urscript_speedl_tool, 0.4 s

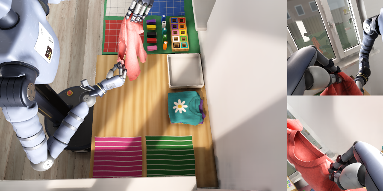R -104 937 537, 21 8 97, 96 -21 -19, 0, tips 13 41 124, 22 48 125, 2 47 125, -13 47 122, -28 49 110. L -48 724 629, -47 77 -44, 10 54 84, 0, tips 14 -44 125, 23 -52 126, 2 -52 127, -13 -47 122, -28 -49 109. Base. Camera 1985, 1 93 37, 100 -1 0

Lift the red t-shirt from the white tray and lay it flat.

speedl(in_tool([0.004, 0.030, -0.015, 0.45, 0.12, -0.35]), a=5) # right
rq_move(255) # right
set_thumb([0.000, 0.000, 0.000]) # right
set_index([0.000, 0.000, 0.000]) # right
set_middle([0.000, 0.000, 0.000]) # right
set_ring([0.000, 0.000, 0.000]) # right
set_little([0.000, 0.000, 0.000]) # right
speedl(in_tool([-0.017, 0.014, -0.003, 0.07, -0.14, -0.21]), a=5) # left
rq_move(255) # left
set_thumb([0.000, 0.000, 0.000]) # left
set_index([0.000, 0.000, 0.000]) # left
set_middle([0.000, 0.000, 0.000]) # left
set_ring([0.000, 0.000, 0.000]) # left
set_little([0.000, 0.000, 0.000]) # left
set_base([0.000, 0.000, 0.000])
